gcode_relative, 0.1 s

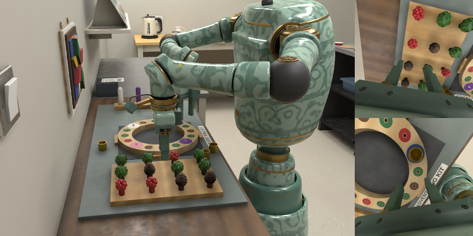R 342 -44 93, 0 0 -100, -78 -62 0, 48. L 471 345 144, 0 0 -100, -4 -100 0, 48. Base. Camera 564 1165 557, -14 -92 -36, -99 16 0

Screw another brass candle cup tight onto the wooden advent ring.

T1 G91 G1 X-7.6 Y19.2 Z-0.7 A-0.2 B-0.1 C11.5 S48.4
